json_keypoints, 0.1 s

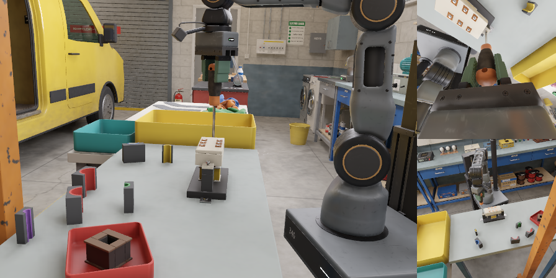R 364 -161 246, -1 0 -100, 54 -84 0, 31. Base. Camera 535 723 298, -17 -96 -22, -98 17 4
{"arm": {"points": [364.7, -161.0, 366.1, 349.8, -139.8, 246.2, 377.7, -182.9, 246.1]}, "base": [0.0, 0.0, 0.000]}

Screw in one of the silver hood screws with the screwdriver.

{"arm": {"points": [365.8, -161.3, 363.1, 363.1, -151.6, 243.1, 364.6, -171.5, 243.1]}}
